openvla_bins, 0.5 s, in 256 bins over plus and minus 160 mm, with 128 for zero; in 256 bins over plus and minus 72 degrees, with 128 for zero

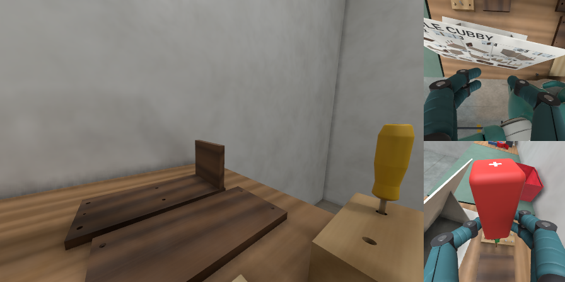R -508 -56 -16, -71 59 -37, -64 -33 69, 35, tips 0 -24 144, 12 28 147, -12 28 147. L -347 -104 -140, 2 99 15, 83 -10 55, 43, tips 0 30 145, 12 -30 147, -12 -30 147. Base. Camera 200, 0 -99 -14

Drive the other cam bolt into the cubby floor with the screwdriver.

83 152 98 106 142 124 40 128 128 128 128 128 128 128 128 128 128 128 128 128 128 128 88 128 128 128 128 128 128 128 128 128 128 128 128
